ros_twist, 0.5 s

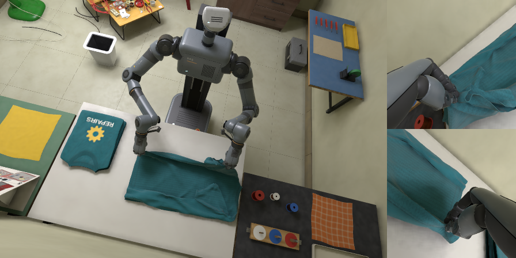R 632 -192 60, 1 1 -100, 100 3 1, 0, tips 15 40 124, 24 50 124, 6 51 126, -13 48 121. L 606 278 191, 14 1 -99, -99 -2 -14, 0, tips 15 -40 124, 23 -45 123, 6 -51 126, -13 -48 121. Base. Camera 948 31 1324, -40 2 -92, -24 96 13

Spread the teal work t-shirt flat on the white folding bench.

right_twist: {linear: {x: 0.002, y: -0.001, z: 0.001}, angular: {x: 0.00, y: 0.00, z: 0.00}}
right_gripper: {position: 0.000}
right_thumb: {thumb_x: 0.000, thumb_y: 0.000, thumb_z: 0.000}
right_index: {index_x: 0.000, index_y: 0.000, index_z: 0.000}
right_middle: {middle_x: 0.000, middle_y: 0.000, middle_z: 0.000}
right_ring: {ring_x: 0.000, ring_y: 0.000, ring_z: 0.000}
left_twist: {linear: {x: 0.007, y: 0.002, z: 0.002}, angular: {x: 0.01, y: -0.01, z: 0.03}}
left_gripper: {position: 0.000}
left_thumb: {thumb_x: 0.000, thumb_y: 0.000, thumb_z: 0.000}
left_index: {index_x: 0.000, index_y: 0.000, index_z: 0.000}
left_middle: {middle_x: 0.000, middle_y: 0.000, middle_z: 0.000}
left_ring: {ring_x: 0.000, ring_y: 0.000, ring_z: 0.000}
cmd_vel: {linear: {x: 0.000, y: 0.000}, angular: {z: 0.000}}
